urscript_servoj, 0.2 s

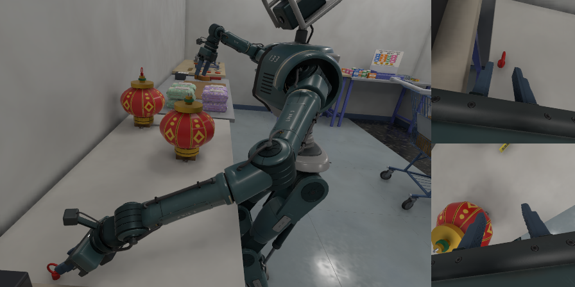R joints 101 89 -79 123 -88 94 62, 380 -387 1106, 31 0 -95, -44 -88 -15, 60. L joints 47 59 -65 54 110 -22 -37, 607 526 822, 74 -8 -67, -11 -99 1, 33. Torso joints 419. Base. Camera 313 933 1319, -3 -91 -41, -100 -1 8
servoj([1.7652, 1.5475, -1.3713, 2.1405, -1.5286, 1.6354, 1.0809]) # right
rq_move(117) # right
servoj([0.8132, 1.0283, -1.1281, 0.9381, 1.9114, -0.3924, -0.6400]) # left
rq_move(179) # left
set_torso([0.419])
set_base([0.000, 0.000, 0.0000])

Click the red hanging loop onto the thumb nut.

servoj([1.7648, 1.5469, -1.3717, 2.1394, -1.5288, 1.6350, 1.0802]) # right
servoj([0.8280, 0.9421, -1.0939, 0.8091, 1.9313, -0.4286, -0.7259]) # left
set_base([0.000, 0.000, -0.0001])
